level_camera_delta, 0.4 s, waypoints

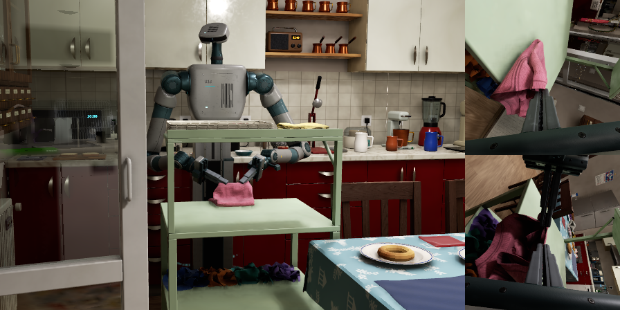R -32 416 2386, 84 35 -42, 10 -85 -51, 3. L 47 417 2403, -53 39 -75, 11 -85 -51, 3. Base. Camera 1301, 0 12 99, 100 -1 0

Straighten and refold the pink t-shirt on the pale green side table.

R525463379558500513498 L524463379558500512497 B500500500
